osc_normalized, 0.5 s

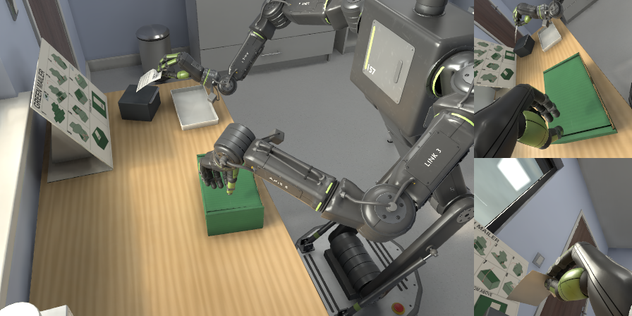R 583 -495 976, 88 -40 -26, 23 -13 97, 0, tips 15 42 124, 21 51 126, 4 53 125, -12 47 121, -27 49 109. L 516 59 950, -1 7 -100, -13 99 7, 14, tips 15 -32 125, 21 -62 125, 4 -61 126, -13 -62 121, -27 -64 110. Base. Camera 684 717 1641, -21 -72 -66, -96 29 -1

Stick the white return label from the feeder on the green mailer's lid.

[-0.336, 0.618, 0.086, -0.029, -0.069, 0.208, 1.00, 0.010, 0.035, -0.021, -0.004, -0.018, -0.011, 0.002, -0.006, 0.000, 0.000, -0.011, -0.006, 0.000, 0.000, 0.000, -0.002, 0.001, 0.001, 0.000, 0.000, 0.000, 0.71, 0.000, 0.000, 0.000, 0.000, 0.000, 0.000, 0.000, 0.000, 0.000, 0.000, 0.000, 0.000, 0.000, 0.000, 0.000, 0.000, 0.000, 0.000]
